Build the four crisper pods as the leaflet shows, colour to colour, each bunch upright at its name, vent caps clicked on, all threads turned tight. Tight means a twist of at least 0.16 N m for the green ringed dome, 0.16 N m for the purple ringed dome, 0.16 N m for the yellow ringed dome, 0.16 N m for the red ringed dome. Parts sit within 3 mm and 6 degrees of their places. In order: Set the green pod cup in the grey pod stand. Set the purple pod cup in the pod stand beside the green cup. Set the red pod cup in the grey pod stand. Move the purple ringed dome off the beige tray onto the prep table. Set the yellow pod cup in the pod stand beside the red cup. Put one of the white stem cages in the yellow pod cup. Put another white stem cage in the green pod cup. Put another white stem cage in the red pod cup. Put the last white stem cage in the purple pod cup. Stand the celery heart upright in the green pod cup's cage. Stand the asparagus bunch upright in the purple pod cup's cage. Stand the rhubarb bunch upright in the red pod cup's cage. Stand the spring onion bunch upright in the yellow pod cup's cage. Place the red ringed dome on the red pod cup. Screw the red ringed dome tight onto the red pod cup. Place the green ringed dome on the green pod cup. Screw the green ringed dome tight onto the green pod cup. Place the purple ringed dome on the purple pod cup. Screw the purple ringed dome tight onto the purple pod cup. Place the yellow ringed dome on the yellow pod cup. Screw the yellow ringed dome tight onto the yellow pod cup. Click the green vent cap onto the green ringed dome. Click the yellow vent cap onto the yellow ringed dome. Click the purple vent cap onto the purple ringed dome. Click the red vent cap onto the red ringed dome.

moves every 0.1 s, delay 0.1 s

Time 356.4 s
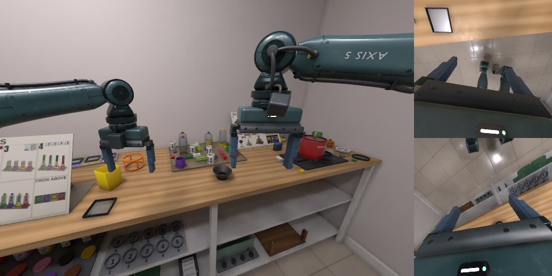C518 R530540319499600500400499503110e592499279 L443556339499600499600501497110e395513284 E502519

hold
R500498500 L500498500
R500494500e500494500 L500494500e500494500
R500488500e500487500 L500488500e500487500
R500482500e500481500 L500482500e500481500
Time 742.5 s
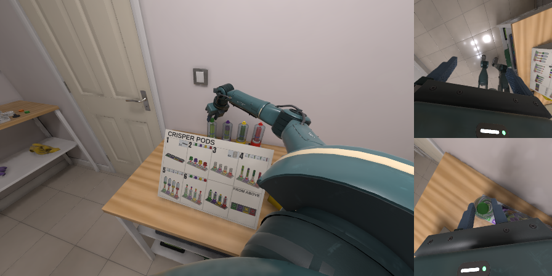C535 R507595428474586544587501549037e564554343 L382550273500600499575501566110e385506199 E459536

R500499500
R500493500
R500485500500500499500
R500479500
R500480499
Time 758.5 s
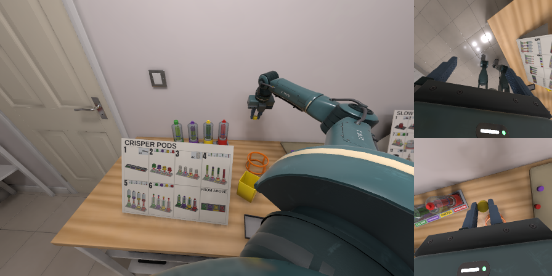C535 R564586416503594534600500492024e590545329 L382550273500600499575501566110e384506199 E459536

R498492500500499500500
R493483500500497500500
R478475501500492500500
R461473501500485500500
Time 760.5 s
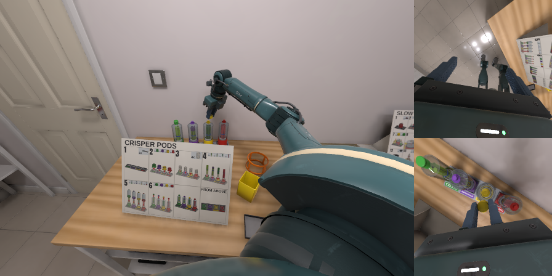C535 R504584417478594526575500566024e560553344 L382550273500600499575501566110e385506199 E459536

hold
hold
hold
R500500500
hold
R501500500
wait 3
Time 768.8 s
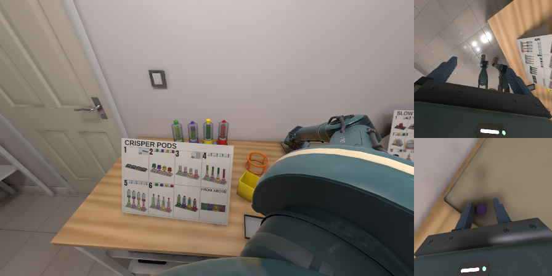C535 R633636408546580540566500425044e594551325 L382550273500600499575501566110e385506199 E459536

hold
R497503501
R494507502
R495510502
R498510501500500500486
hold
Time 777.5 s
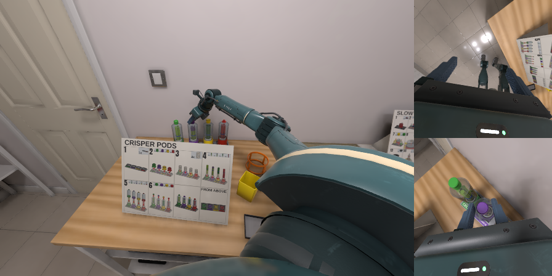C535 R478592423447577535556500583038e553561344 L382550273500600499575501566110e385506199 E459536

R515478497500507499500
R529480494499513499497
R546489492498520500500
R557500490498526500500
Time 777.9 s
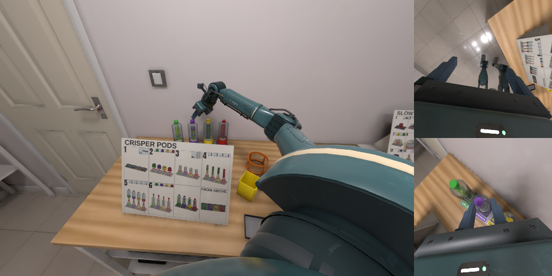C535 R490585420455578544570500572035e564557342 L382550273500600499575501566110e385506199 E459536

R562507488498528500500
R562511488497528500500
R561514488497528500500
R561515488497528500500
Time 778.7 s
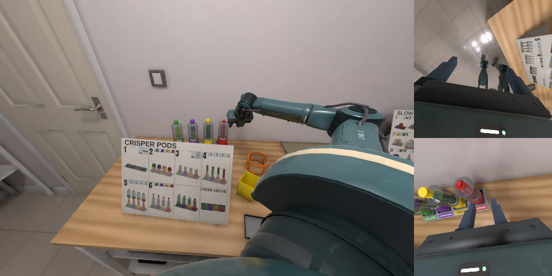C535 R546597409503582557599503490035e595543324 L382550273500600499575501566110e385506199 E459536

R561517486497528501500
R560517485497528501500
R560517485497528501500
R560517485497528501500
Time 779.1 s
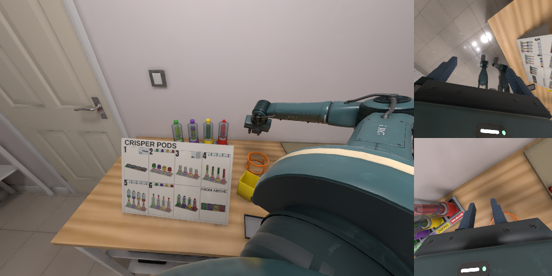C535 R569604403521584550589504455035e600535318 L382550273500600499575501566110e385506199 E459536

R559518484497528501500
R559518484498527501500
R557520484498527502500
R557523484498527502500e502503498
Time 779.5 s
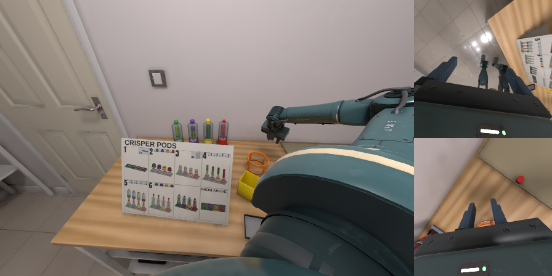C535 R598613395538587532560504420035e601531316 L382550273500600499575501566110e385506199 E459536

R554527484498526502500
R551531485498524502500
R546538486498522501500
R538541490499519501500
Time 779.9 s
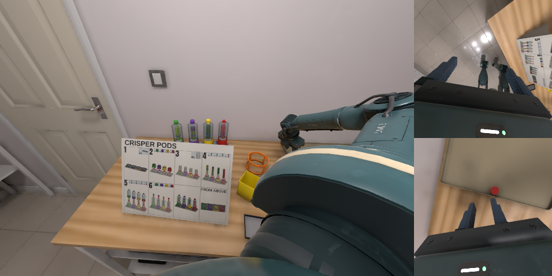C535 R617626390543589517531503405035e600536318 L382550273500600499575501566110e385506199 E459536

R524539494500512500500
R512531497500506500500
R504519498
R501511499
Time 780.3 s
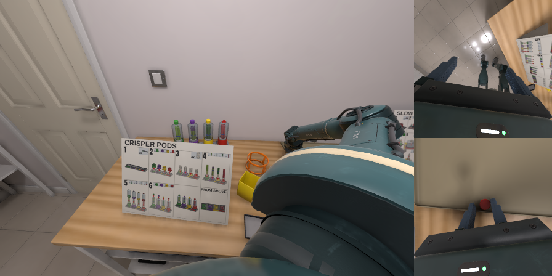C535 R624639388545589511519503402035e597544323 L382550273500600499575501566110e385506199 E459536

hold
hold
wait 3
R499499500498499499500
R500497499497499498500
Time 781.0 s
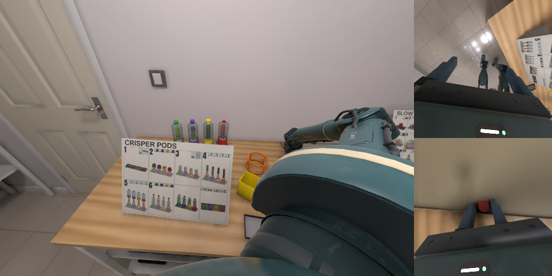C535 R624640388545589511519503402035e597545323 L382550273500600499575501566110e385506199 E459536

R500500500497500498500
R501503500499500499496
R501504500
hold
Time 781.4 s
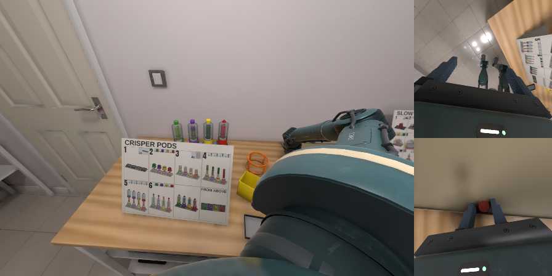C535 R625640388547588509520500402031e596546323 L382550273500600499575501566110e385506199 E459536

hold
R500502499499500500484
hold
hold
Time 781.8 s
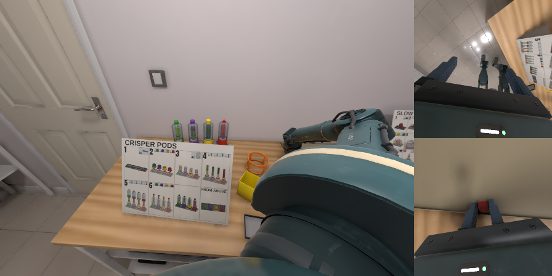C535 R625640388547588509520500402025e596546323 L382550273500600499575501566110e385506199 E459536

hold
R500500499
R500492499
R498480501500499500500
R486467507500497500500
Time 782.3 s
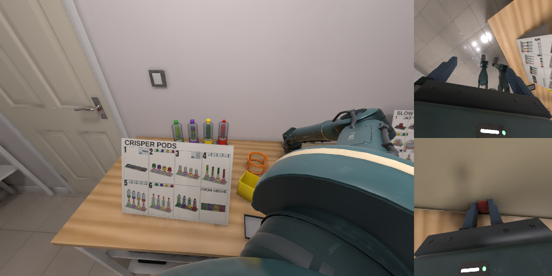C535 R624638387547588509520499402024e597543322 L382550273500600499575501566110e384506199 E459536

R471459514500496500500
R460459519500494500500
R454463522500493500500
R450467523500492500500
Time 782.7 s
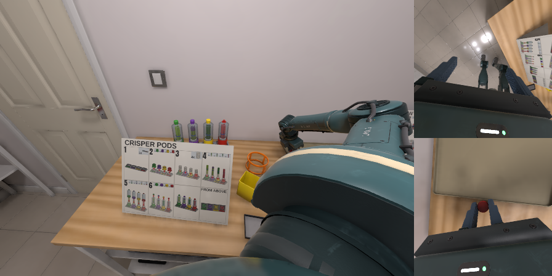C535 R609619395546588513528499404024e598540321 L382550273500600499575501566110e385506199 E459536

R448469524500492500500
R448470524500492500500
R447471524500491500500
R447472524501491500500
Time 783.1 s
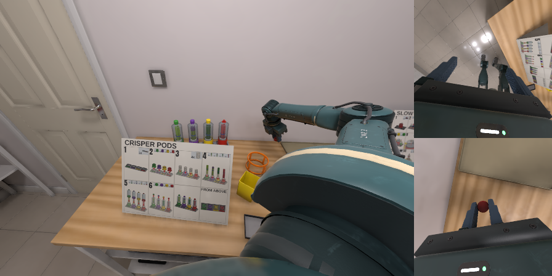C535 R589607404544588518539499408024e592546327 L382550273500600499575501566110e385506199 E459536

R447473524501492500500
R446473525500492500500e465513523
R446474525500491499500
R445474525501491499500
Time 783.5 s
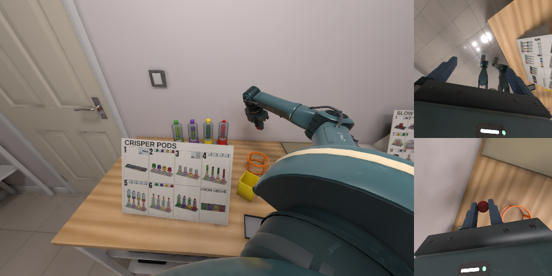C535 R563594416541588524552499414024e577552337 L382550273500600499575501566110e385506199 E459536

R445476525501491500500
R444478525500491500500
R446483524500491500500
R455494520501493500500
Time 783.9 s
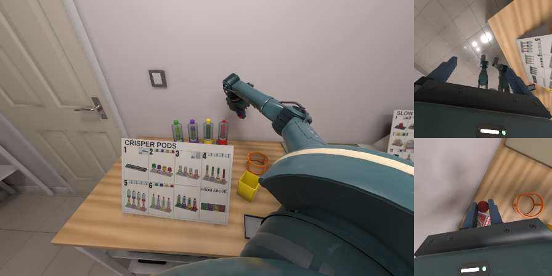C535 R542585425538588528561499421024e554551346 L382550273500600499575501566110e385506199 E459536

R469504514501495500500
R484507508
R495506503
hold
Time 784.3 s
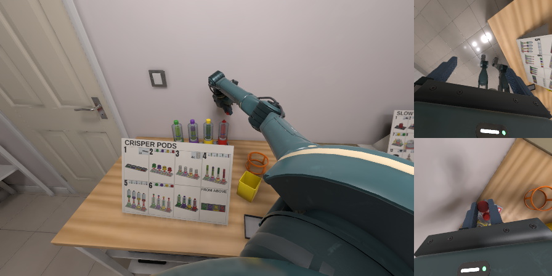C535 R530586430536588531566500425024e545550347 L382550273500600499575501566110e385506199 E459536

hold
hold
hold
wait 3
R494501495
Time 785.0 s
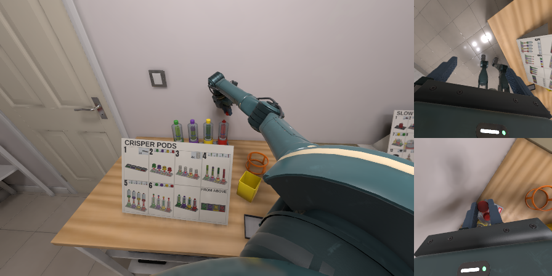C535 R530586430536588531566500425024e545550347 L382550273500600499575501566110e385506199 E459536

R489501490
R487505487
R488510488
R493514493
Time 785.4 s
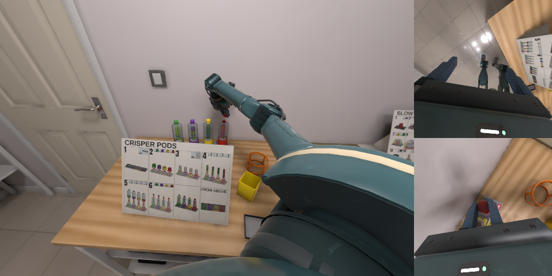C535 R525589425536588531566500425024e547553347 L382550273500600499575501566110e385506199 E459536

R497515498
R499514500
R500510500
R500505500
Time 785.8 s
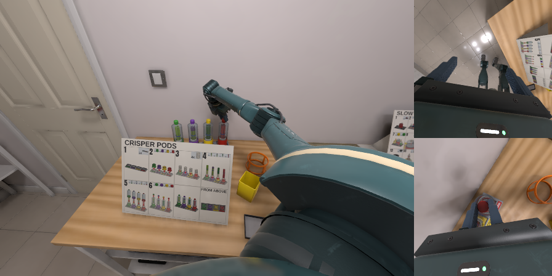C535 R525594425536588531566500425024e547555346 L382550273500600499575501566110e385506199 E459536

R500502500
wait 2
R500503500
R500506500
R500508500
R500511500
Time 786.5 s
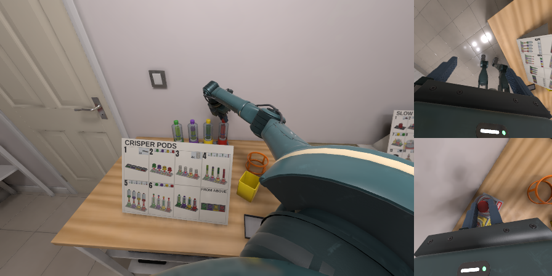C535 R525594425536587532566501425024e548555347 L382550273500600499575501566110e385506200 E459536

R500513500
R500515500
R500516500
R500518500
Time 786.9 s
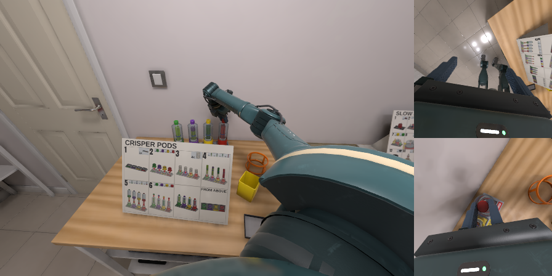C535 R525595425536587533566501425025e548556347 L382550273500600499575500566110e385506200 E459536

R500519500
R500521500
R500524500
R500504502498500500500
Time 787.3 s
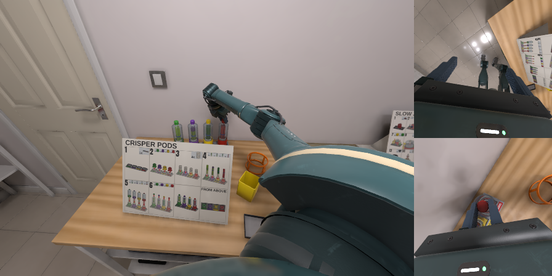C535 R525596426537587534566502425024e548556347 L382550273500600500575500566110e385506200 E459536

hold
hold
R500504499
hold
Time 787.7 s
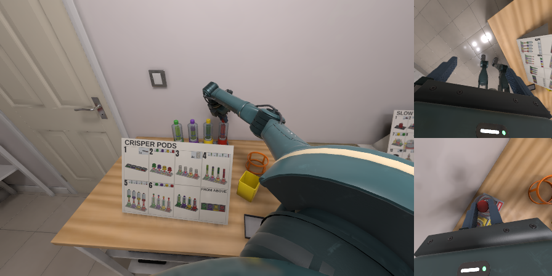C535 R525595425537587533566501425024e548556346 L382550273500600499575501566110e385506200 E459536

hold
R500501501500500500500
hold
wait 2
R500500500
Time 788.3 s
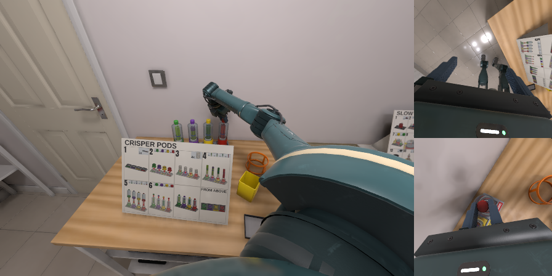C535 R525595425537587533566501425024e548556346 L382550273500600499575501566110e385506199 E459536

hold
hold
hold
R500500500500500500513
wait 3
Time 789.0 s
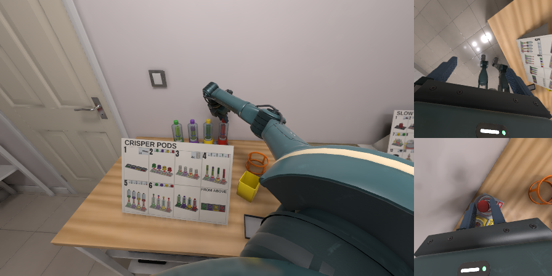C535 R525595425537587533566501425037e548556346 L382550273500600499575501566110e385506199 E459536

R500499500
R500494500498499501500
R500485498
R501472494
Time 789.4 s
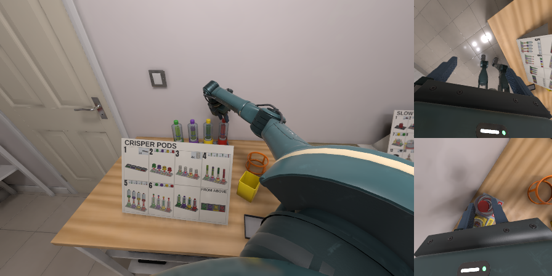C535 R525591424535588531566500425037e548554346 L382550273500600499575501566110e385506199 E459536

R502463488
R503469474
R505482461
R505492464e531498493
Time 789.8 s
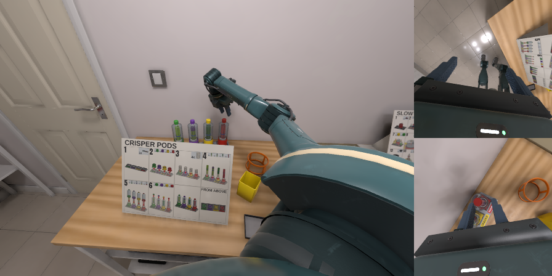C535 R526579412535588532567501425037e557552345 L382550273500600499575501566110e384506199 E459536

R503497475e521494495
R501500487e509497498
hold
hold
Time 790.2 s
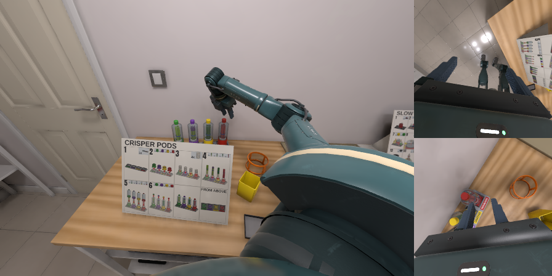C535 R527579407536588532566500425037e563550343 L382550273500600499575501566110e385506199 E459536

R500500500
hold
hold
hold
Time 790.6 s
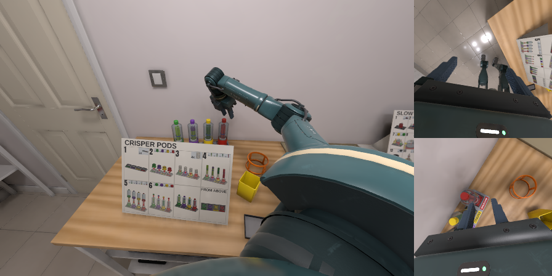C535 R527579407536588532566500425037e563550344 L382550273500600499575501566110e385506199 E459536

hold
hold
hold
hold
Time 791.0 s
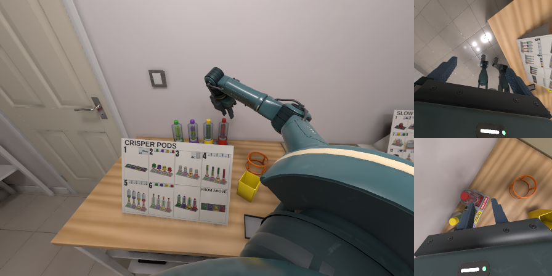C535 R527579407536588532566500425037e563550344 L382550273500600499575501566110e385506199 E459536

done
